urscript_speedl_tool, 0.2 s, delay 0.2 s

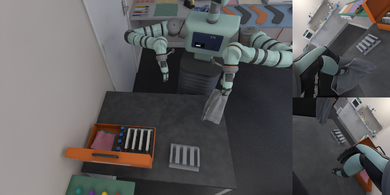R 55 784 723, -1 100 -1, 10 -1 -99, 24, tips 13 21 105, 18 57 105, 4 58 105. L 325 696 514, -1 100 -1, 12 1 99, 0, tips 13 -30 106, 18 -41 105, 5 -40 106. Base. Camera 1010, -6 80 59, 100 8 0

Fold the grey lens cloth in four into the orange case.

speedl(in_tool([0.002, 0.043, 0.012, 0.04, 0.00, 0.00]), a=5) # right
rq_move(178) # right
set_thumb([0.000, 0.000, 0.000]) # right
set_index([0.000, 0.000, 0.000]) # right
set_middle([0.000, 0.000, 0.000]) # right
speedl(in_tool([-0.013, -0.045, 0.023, -0.04, 0.01, 0.00]), a=5) # left
rq_move(255) # left
set_thumb([0.000, 0.000, 0.000]) # left
set_index([0.000, 0.000, 0.000]) # left
set_middle([0.000, 0.000, 0.000]) # left
set_base([0.067, -0.053, -0.25])
